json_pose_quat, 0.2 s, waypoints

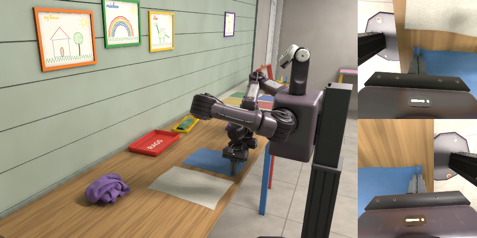R 291 -94 793, 0 0 -100, -100 -1 0, 2. L 287 88 793, 0 0 -100, 100 0 0, 3. Base. Camera -147 1338 1486, 49 -82 -31, -86 -52 0
{"right": {"position": [0.291, -0.094, 0.793], "rotation": [0.001, 0.709, -0.705, 0.001], "gripper": 0.002}, "left": {"position": [0.287, 0.088, 0.793], "rotation": [0.000, 0.706, 0.708, 0.002], "gripper": 0.003}, "base": [0.000, 0.000, 0.000]}

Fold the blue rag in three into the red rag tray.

{"right": {"position": [0.294, -0.094, 0.809], "rotation": [0.000, 0.708, -0.707, -0.001], "gripper": 0.004}, "left": {"position": [0.289, 0.088, 0.809], "rotation": [0.004, 0.706, 0.708, 0.004], "gripper": 0.005}}
